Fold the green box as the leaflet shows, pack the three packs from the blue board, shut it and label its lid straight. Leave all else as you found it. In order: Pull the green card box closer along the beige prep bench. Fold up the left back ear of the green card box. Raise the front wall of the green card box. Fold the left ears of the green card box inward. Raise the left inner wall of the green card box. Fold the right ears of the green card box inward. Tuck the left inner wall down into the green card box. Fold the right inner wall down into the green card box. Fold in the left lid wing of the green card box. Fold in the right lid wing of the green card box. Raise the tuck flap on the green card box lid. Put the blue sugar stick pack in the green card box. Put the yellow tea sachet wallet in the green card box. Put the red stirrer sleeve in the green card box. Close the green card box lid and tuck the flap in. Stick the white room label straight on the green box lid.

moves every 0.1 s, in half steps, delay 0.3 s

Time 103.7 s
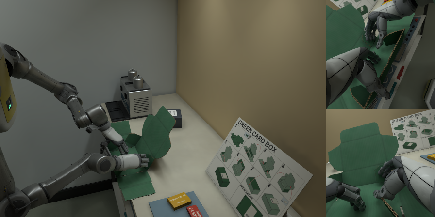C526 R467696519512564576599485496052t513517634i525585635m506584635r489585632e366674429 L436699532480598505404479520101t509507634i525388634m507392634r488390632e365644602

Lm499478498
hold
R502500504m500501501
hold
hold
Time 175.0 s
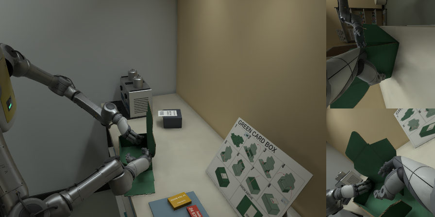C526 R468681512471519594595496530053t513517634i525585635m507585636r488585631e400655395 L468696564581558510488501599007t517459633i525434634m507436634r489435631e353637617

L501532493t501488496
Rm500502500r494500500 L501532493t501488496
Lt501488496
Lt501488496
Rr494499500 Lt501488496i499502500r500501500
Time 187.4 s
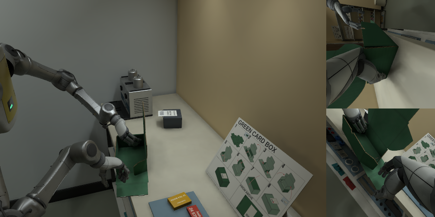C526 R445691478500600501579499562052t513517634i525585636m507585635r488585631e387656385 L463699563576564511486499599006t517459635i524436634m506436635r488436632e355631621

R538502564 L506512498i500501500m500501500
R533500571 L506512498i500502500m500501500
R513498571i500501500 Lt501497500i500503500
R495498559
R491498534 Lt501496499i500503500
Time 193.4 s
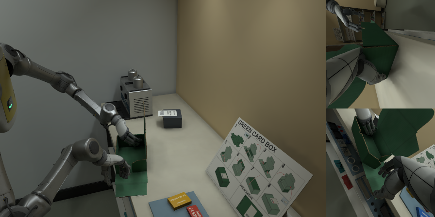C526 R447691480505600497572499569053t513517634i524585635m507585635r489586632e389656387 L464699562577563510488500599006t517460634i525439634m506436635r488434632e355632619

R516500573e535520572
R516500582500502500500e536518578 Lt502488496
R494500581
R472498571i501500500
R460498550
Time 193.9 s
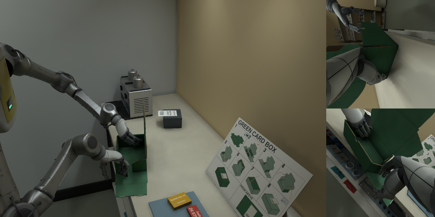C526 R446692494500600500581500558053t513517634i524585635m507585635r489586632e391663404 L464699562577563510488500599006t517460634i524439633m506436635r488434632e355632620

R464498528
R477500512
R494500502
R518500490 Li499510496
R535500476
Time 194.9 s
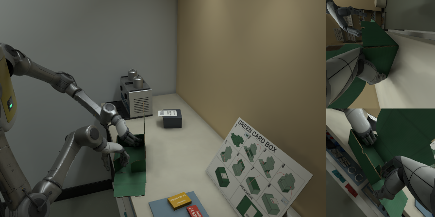C526 R446692501500600500581500558053t513517634i525585636m507585635r489586632e392664406 L464699562577563509488500599006t517459634i524439634m506436635r488434632e355633619

R485490450486470487500
R483492455486470487500 Lt502489497i499511495
R484492459486472488500
R491494473492482492500
hold
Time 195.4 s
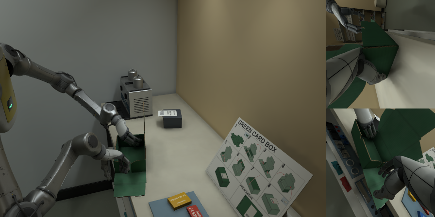C526 R447690485512599492566498575052t513517634i525585636m507585635r489586632e394655388 L464699562577563509488500599006t517459634i524439634m506436635r488434632e355633619

R500500500 Li499512495
Lt502489496
hold
hold
hold
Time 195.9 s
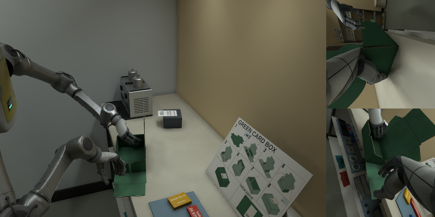C526 R445689480518598489558499582052t513517634i525585636m507585635r489586632e394652383 L464699562577563509488500599006t517459634i525439633m506436635r488434632e355633619

R503500501
hold
hold
Li498512495
hold
R498498494497498499500
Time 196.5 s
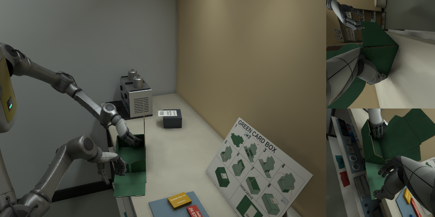C526 R446689480518598489558499581052t513517634i525585636m507585635r489586632e394652383 L464699562577563509488500599006t517459634i525439633m506436635r488434632e355633619

R494496487496492495500
R494496487496490495500
R497498493 Li498513495
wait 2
L500500500500500500500
hold
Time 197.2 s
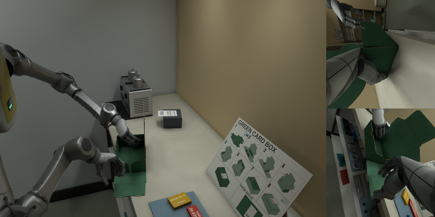C526 R445689478521597488554499584052t513517634i525585636m507585635r489586632e394650380 L464699562577563509488500599006t517459634i525439634m506436635r488434632e355633619

hold
hold
L496500500
L497498499500500500500
hold
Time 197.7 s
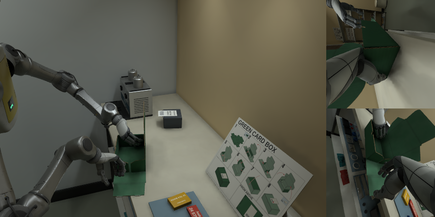C526 R445689478520597487554500584052t513517634i525585636m507585635r489586632e394650380 L465699563576564509488500599006t517461634i524440633m506436635r488434632e355632620

Lt503487496i498511495
hold
hold
R503496501499492498500 Li498510495m500499500r500499500
R505492502498486494500 Lt502492496i498505496m500495500r500495500
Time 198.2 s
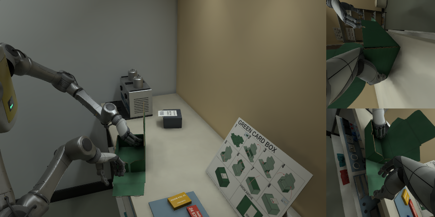C526 R445689478520597487554499584052t513517634i525585636m507585635r489586632e394650380 L465699562576564509488500599006t517460634i524440633m506436635r488434632e355632620

R505494502 Lt501497496i498502497r500495500
R500498500499496498500 Lt500499496i499500498m500496500
Lt500501498i500498500
Lt500502499i501496501
Lt499503501i501495502
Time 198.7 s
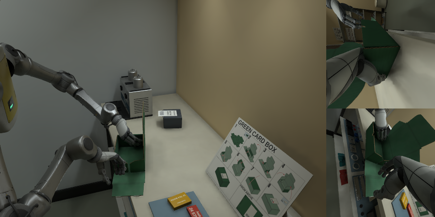C526 R446688479524596488548499588052t513517634i525585636m507585635r489586632e396648380 L465699562576564509488500599010t517461632i522439632m506431635r488430632e355632620

Lt499505502i502493503
L497498499t499503502r501500500
L496496500t500495499i501501500m500503499
Lt499502501i500499500m501500500
R496498502 Li500499501
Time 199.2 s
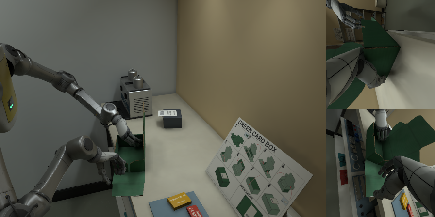C526 R446688478524596488548499588052t513517634i525585636m507585635r489586632e396648379 L465699562576564509488500599020t516466633i524430635m506430635r488429632e355632620

Lt499505502m500498501
hold
R496500495498498496500 L501502497500504496500t500498500i500503499m500503500r500504500
R491504489496496491500 L503508497502510488500t501495500i500506500m500505500r500506500
R483508481492492482500 L501510497501512487500t501495500m500505500r500506500
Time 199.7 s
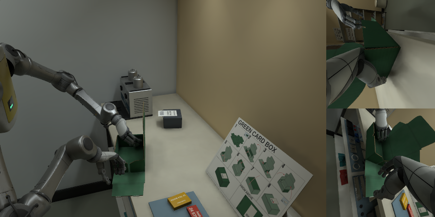C526 R446688479524596488548499588052t513517634i525585636m507585635r489586632e396648380 L464699562576564509488500599022t515469634i524430636m506430635r489429632e355631620

R478510475489488474500 L500512500t501496500i500505500m500505500r500506500
R475514472487486469500 L499516503t500501500i500506500m500505500r500506500
R474514470486486467500 L500518500i500506500m500505500r500506500
R476516469486486467500 L500516500501500493500i500506500m500505500r500506500
R478516468487486469500 L501516502502498490500i500506500m500505500
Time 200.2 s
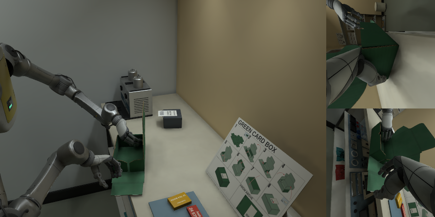C526 R442690473542589484540498591052t513517634i525585636m507585635r489586632e388648375 L465699562579561505494500600011t516465635i525438636m506438635r489438632e354635618

R480514474488488472500 L501514502500496489500t500495499i500503499m500501499r500502499
R483510481489490479500 L500514504500492489500t501486496i499507496m500502498r500504498
R489508490492494486500 L499514503502490488500t502478493i498511494m500504497r500504498
L501514502502490488500t502477491i497512493m500505497
L499512498501490487500t502477492m499506498
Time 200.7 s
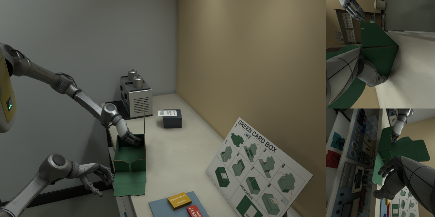C526 R438692465566573481529499596052t513517634i525585636m507585635r489586632e375647369 L465699562577563508489500599006t516465634i525443637m506442635r489443632e355634618

R500498500 L497512499502490488500t502477492i497513495
L497514499500492489500t502478492
L498520496t502477492m500506497
Lt502477491
L498522496t502477491
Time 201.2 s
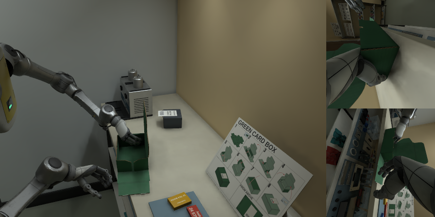C526 R437693465568571480528500596052t513517634i525585636m507585635r489586632e374647368 L465700563577562516480499598004t516463634i524443635m506442635r489442632e355633619

Lt502477492
Lt502477492
Lt502477492
Lt502477492
Lt502477492
R502498506 Lt502477492
Lt502477492
Lt502477492
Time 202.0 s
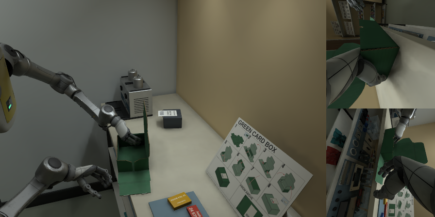C526 R437693464568571480528500596052t513517634i525585636m507585635r489586632e374647368 L465700563576562516479500598004t516464634i524444635m506443635r489442632e354634619

R501500502 Lt502477492
Lt502477492
R503502501499500498500 Lt502477492
R503510503499496492500 Lt502477492
R505520502498492486500 Lt502477492
R508534503497488477500 Lt502477492
R508546503496486471500e464514507 Lt502477492
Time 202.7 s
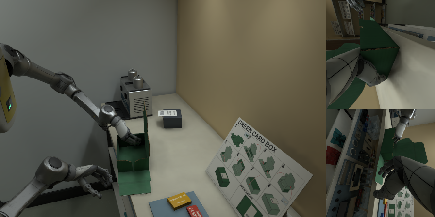C526 R438693465569570480528499596052t513517634i525585636m507585635r489586632e373648369 L465700563576562516479500598004t516464634i524444635m506443635r489442632e354634619

R508552503495484467500 Lt502477492
R510554502495482467500 Lt502477492
R510556502495480467500e487514514 Lt502477492
R512558502495482467500e522506510 Lt502477492
R517554504495482467500 Lt502477492
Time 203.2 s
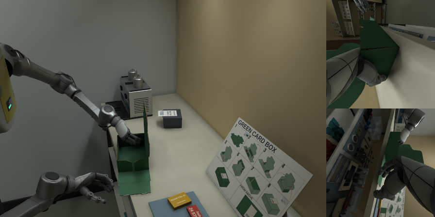C526 R441703465585551487516497599052t513517634i525585636m507585635r489586632e364652371 L465700564576562516479500598004t516464634i524444635m506443635r489442632e354634619

R523548503494482472500 Lt502477492
R537530506497488482500 Lt502477492
R549512507 Lt502477492
R552498510 Lt502477492
R546488511 Lt502477492
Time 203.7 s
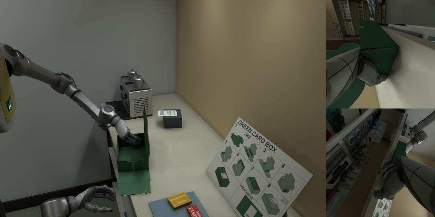C526 R445715466597524500500500600052t513517634i525585636m507585635r489586632e375653375 L465700564576562517479500598004t516464634i524444635m506443635r489442632e354634619

R527470512500504500500 Lt502477492
R510450513500508500500 Lt502477492
R501436522500512500500 Lt502477492
R500430530500514500500r500500499 Lt502477492
R500426539500516504500 Lt502477492
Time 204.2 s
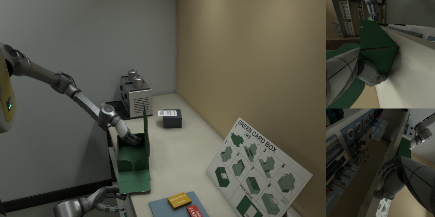C526 R456712469597523499501500600052t513517634i525585636m507585635r489586632e378653377 L465700564576562516479500598004t516464634i524444635m506443634r489443632e354634619

R498424546501516508500e442542553 Lt502477492
R497424549503512516500e480530545 Lt502477492
R499428548504506524500r499500500e527514528 Lt502477492
R503440547504500529500e564498512 Lt502477492
R505450541505494531500e582486504 Lt502477492
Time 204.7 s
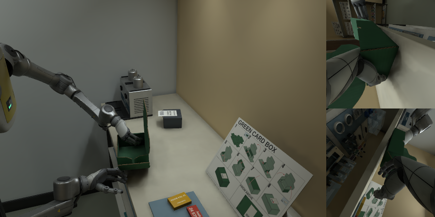C526 R455693477595528487513500599052t513517634i525585636m507585635r489585631e365662386 L465700564577562515480500598004t516464634i524443636m506443634r489444631e354635618

R508456538503490532500 Lt502477492
R510462537502486530500 Lt502477492
R515468544501484528500m500501500 Lt502477492
R521472550502484525500 Lt502477492
R530480559500482520500m500502500 Lt502477492
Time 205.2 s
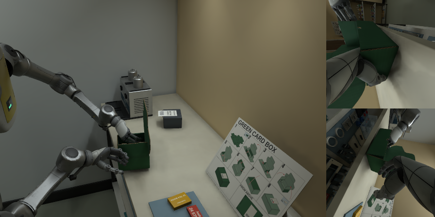C526 R456679488585552492509500600052t513517634i525585636m507584635r488585631e386658387 L465700564577562516479500598004t516464634i524444635m506443634r489444631e354634619

R534490568500482515500 Lt502477492
R537506565500484511500 Lt502477492
R533522557501486506500i500503500 Lt502477492
R527530547501490502500i500506500m500499500 Lt502477492
R520528537500492500500i500507500 Lt502476492
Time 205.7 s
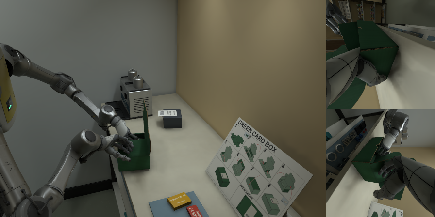C526 R462675503575566505493500600051t513517634i525581635m507586635r488585631e408650395 L465700564576562517479500598004t516464634i524444635m506443634r489444631e354634619

R511518521i501508501 Lt502476492
R504508509 Lt502476492
Lt502477491
Lt502477491
Lt502477492
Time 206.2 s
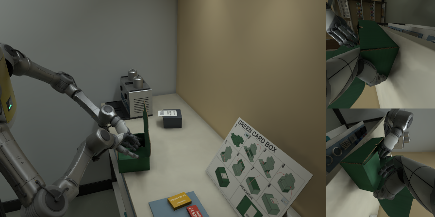C526 R467681513574567511486500599053t513517634i524586635m507585635r488585631e412650400 L465700564576562518478499598004t516464634i524444635m506443634r489443632e355633619

R504506505t501503500i501499500m500498500r500498501 Lt502477492
R512524508500498500500t501506500i500495500m500495500r500495501 Lt502477492
R518540507r500495500 Lt502477492
R516546502t501505500i500495500m500495500r500494500 L498520496t502477492
R511542495t501504500i500494500m500495500r500494500 Lt502477492
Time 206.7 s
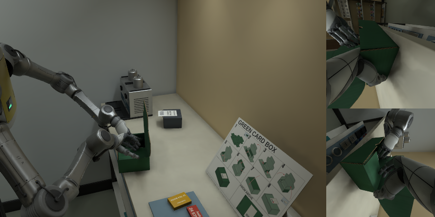C526 R468682513573567511486500599051t513518634i525586636m507584635r488584631e412651401 L465700564576562518478499598004t516464634i524444635m506443634r489443632e355633619

R509532492t501504500i501494500m500495500r500495500 Lt502476492
R509524490t501504500i501500500m500495500r500494500 Lt502477492
R510518489499500498500t501504500m500495500r500495500 Lt502477492
R511514491500500496500t501504500m500495500r500495500 Lt502477492
R508512494499500494500t501505500m500498500r500494500 Lt502477492
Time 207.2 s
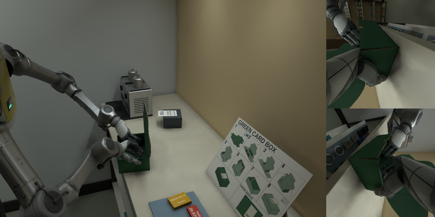C526 R471691512573567512485499599036t514525634i525579636m507576635r488575631e410653401 L465700564576562518478499597004t516464634i524444635m506443634r489443632e355633619

R506510499499500492500t501505500m500499500r500495500 Lt502477492
R506508504499500494500t501504500r500494500 Lt502477492
R505506507500502496500t501504500r500494500 Lt502477492
Rt501504500r500499500 Lt502477492
R502502504499500498500t501504500 Lt502477492
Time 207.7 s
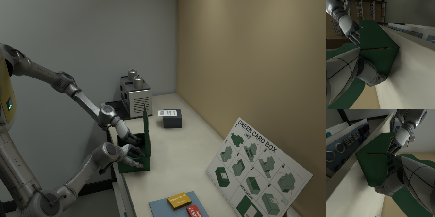C526 R473694511576563513484499599029t516533634i525582636m507574636r488566632e407655401 L465700564576562518478499597004t516464634i524444635m506443634r489443632e355633619

Rt500501499i499497499m500498499r500507499 Lt502477492
Rt501511496i499491498m500495498 Lt502477492
Rt502521491i499486497m500492497 Lt502477492
R501500502t502525490i499485497m500492497r500499500 Lt502477492
Rt502522491i499491498r500497499 Lt502477492
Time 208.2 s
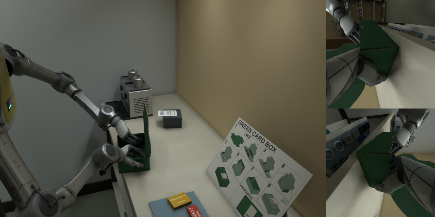C526 R473695511578562513484499599025t516536634i525581635m507573635r488568631e406656402 L465700564576562518478499597004t516464634i524444635m506443634r489443632e355633619

Rt501522491i499491498m499493498 Lt502476492
Rt502524490i499490498r501500500 Lt502477492
R498498505t502524490 Lt502477492
Rt502525489i499489497m500492497r500498500 Lt502476492
R498496505t501525489i499488497m500491497 Lt502476492
Rt501525489 Lt502477492
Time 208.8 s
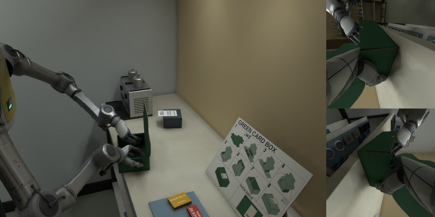C526 R474695511578562512484500599016t517540633i524574635m506570634r489568631e406655402 L465700564576562518478499598004t516464634i524444635m506443634r489443632e355633619

Rt501525489r500501500 Lt502477491
R499498507t501525489 Lt502477491
Rt501525489 Lt502477492
Rt501525489r500499500 Lt502477492
Rt501526489r500498500 Lt502477492
Rt500526489 Lt502476492
R498498505502500499500t502533484i499485496m500490496r500501500 Lt502476492
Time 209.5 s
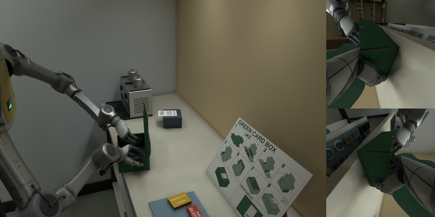C526 R474694511578562512484500599016t517540633i524573634m506569634r489566630e406655402 L465700564576562518478499598004t516464634i524444635m506443634r489443632e355633619

R500498504507500501500t503537480i499482494m500488495r500503501 Lt502476492
R500498504512500502500t503537479i498481494r500502500 Lt502476492
R497498503514500503500t503538479i498481494m499486495r500495499 Lt502476491
R498498505514500503500t502537480 Lt502476491
R499498507513500501500t502536480 Lt502477491
R497498508512500502500t502536480i499490497r500497499 Lt502477491
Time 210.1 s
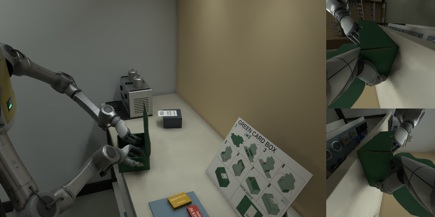C526 R474694510577562516484493599011t517542632i525570634m507569634r489567631e403656401 L465700564576562517478499598004t516464634i524444635m506443634r489443632e354633619

Rt502537480m499489496r500493497 Lt502476492
Rt502537480r500492497 Lt502476492
Rt502537479 Lt502476492
Rt501537479m500488494 Lt502476491
Rt501537479 Lt502476491
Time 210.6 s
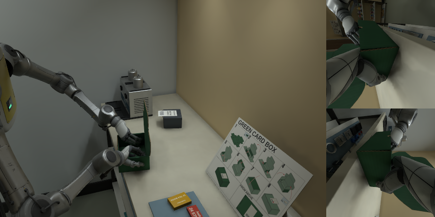C526 R474694510576561520484487598004t518544632i524564633m506565634r489568631e401658400 L465700564576562517478499598004t516464634i524444635m506443634r489443631e354633619

Rt501536479 Lt502476491
R498498510500500500500t500532483i499495498m499490495 Lt502476492
R498504510494498496500t498527487i500499500m499491496r500493498 Lt502476492
R498508512488496492500t497523490i500501501m499493497r500494498 Lt502476492
R500510511484496494500t496520492i500503501 Lt502476491
R500512511487496495500t496518493m500495498 Lt503476491
R498516510492498497500t495516493i500502500 Lt503476491
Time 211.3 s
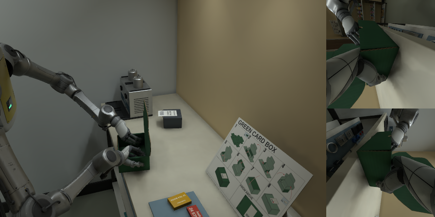C526 R474695510577561519483491598005t518544632i524564633m506565634r489567631e403657400 L465700564576562518478499598004t516464634i524445635m506443634r489443631e355633619

R497522508t495515494i499496499m500496499r500498499 Lt503476491
R499524507t495515494 Lt503476491
R498524505t501517494i500497499m500497499r500500501 Lt503476491
R498528505t501517494 Lt503476491
R498528505t501517493m500498499 Lt503476491
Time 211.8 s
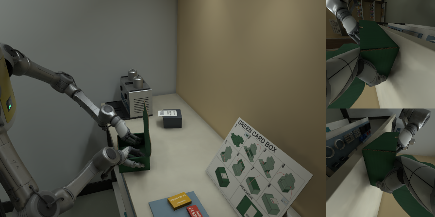C526 R474696511579559516481499598006t517543633i524565633m506564634r489565630e405656402 L465700564576562518478499597004t516465634i524445635m506444634r489443631e355633619

R500526504t501517493r500499500 Lt503475491
Rt501517493 Lt503475491
Rt501517493i499500500 Lt503475491
Rt501517494r500501500 Lt503475491
Rt501517494 Lt503475491
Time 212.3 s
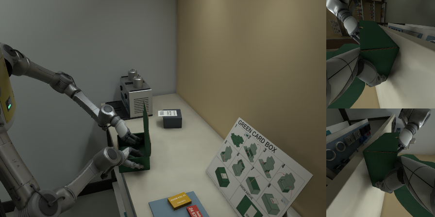C526 R474698511577562515481499598006t517542633i524564633m506564634r489565631e407655402 L465700564576562518478499597004t516465634i524445635m506444634r489444631e355633619

Rt501517494 Lt503475491
R502520504t501517493r500499500 L502518488t503475491
R502516504t501517493i501500500 L502514488t503475491
R502512504t501517493 L502510488t503475491
R500508504t501516494 L502506488t503475491
R502506504t501516494 L502502488t503475491
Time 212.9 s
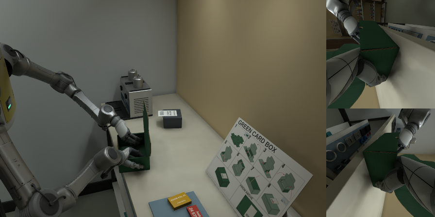C526 R474698511576563515481499598006t517542633i523565633m506564634r489565631e407655402 L465700564576562518478499598004t516465634i524445635m506444634r489444631e355633619

R507504501502496490500t501516493 L503502486500502489500t503475491
R514506498502494490500t501516493 L505504482500498489500t503475491
R524506496501492491500t501516494 L508504477500496489500t503475491
R531506491501488491500t501516494 L509504470501492491500t503475491i498510495
R535506489503486492500t501516494i499498499m500496499r500498499 L512504467501490491500t503475491
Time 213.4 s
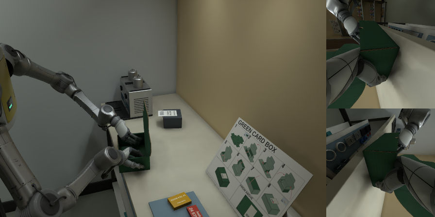C526 R475698511577562517479499598006t517543633i524565633m506564634r489565631e408654401 L465700564576562519476499597004t516465634i524446635m506444634r489444631e355633619

R535506489503486492500t501516494 L511504465501492491500t503475491
R531506491501486493500t501517494 L508504468501492491500t503475491
R529506492501488493500t501517494i500498500r500499500 L507504471501492491500t503475491
R523508492503490492500t501517493 L505504476501494491500t503474491
R517506493t501517493 L502504480502496490500t503474491
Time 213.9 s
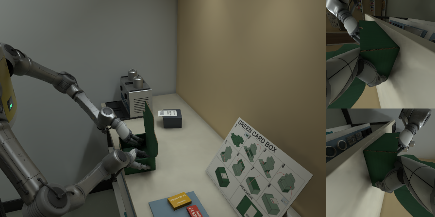C526 R482698509575562524470500595006t517543633i523565633m506564634r489564631e417645398 L468700561574562526468499595004t516466634i524446634m506445634r489444631e359633617

R511506495t501517493 Lt503474491
R507506497503496492500t501516493 L500504485t503475491
Rt501516494r500498499 Lt503475491
R506508499t501516494 Lt503474491
Rt501516494 Lt503474491
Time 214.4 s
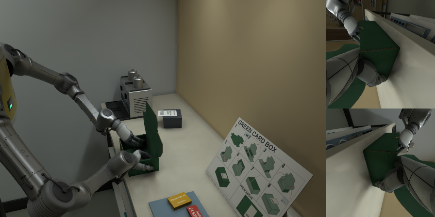C526 R485698508574562527466500594006t517543633i524565634m506564634r489565631e420642397 L468700559573562529464499593004t516466634i524446634m506445634r489444631e361633616

Rt501516494r500499500 Lt503474491
Rt501516494 L499502487t502483495i499506497m500502499r500502499
R504510500t501516494 L499496487t500496499i500502499m500501500r500501500
R504514498t501516494 L499490487t500501500i500499500m500499500r500499500
R504518498t501517493 L500484489
R504520498t501517493 L501478491501500493500t500499499i500498500m500498500r500498500
Rt501516493 L501474493i500498500m500498500r500498500
Rt501516494 L502472495t500500499i500496500m500496500r500496500
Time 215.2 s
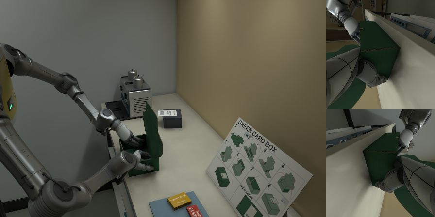C526 R485698508574562527466500594006t517543633i524565634m506565634r489565631e421641397 L468698558574561529464500593008t515470635i524446634m506444634r489444631e360633616

Rt501516494 L501474497t500502499i500489501m500490501r500490500
Rt501516494 L494474496t499504499i501485501m500486501r500487500
Rt501516494 L476468491t499507499i501484501m500486501r500487500e505466522
Rt501516494 L460458487498500501500t499506500m500490501r500489500e499458529
Rt501516494 L451448486494498502500t500502500i500494500e490458533
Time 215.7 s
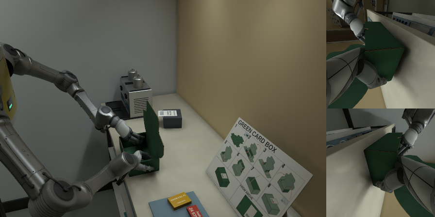C526 R486698507573562528465499594005t518544633i524566634m506564634r489564631e422641397 L468692557576559529464500593020t515473634i524437635m506436634r489436631e361629619

Rt501516494 L453450492490494507500t500499500
Rt501516494 L470458511481492511500t500497500i500499500m500499500
Rt501516494 L487470525471488514500t500497501
Rt501516494 L492474532468486516500
Rt501516494 L494474531468486516500t500499500
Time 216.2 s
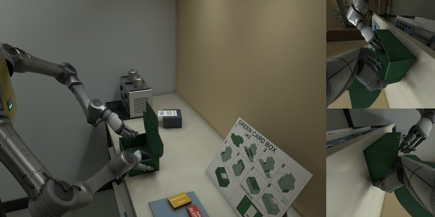C526 R485698508573562527466499594006t517544633i524566634m506564634r489564631e421641397 L457680555573562528462504592038t514478634i525423635m506424636r489422631e358619627

Rt501516494 L495472533470486515500
Rt501516494 L495474533470486515500
Rt501516494 L493474534469486513500
Rt501516494 L492476532469486513500
Rt501516494 L492476532468486516500
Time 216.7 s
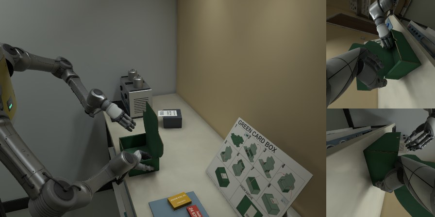C526 R485698508574562527466500594006t517544633i524565634m506564634r489564631e421641397 L454673563560578516448523582036t514475634i525423635m506423636r489422631e350613633

Rt501516494 L495476533468486516500
Rt501516494 L495476533470486515500
Rt501516494 L496478530470486515500
Rt501516494 L498480527468486516500
Rt501516494 L502486521468486516500
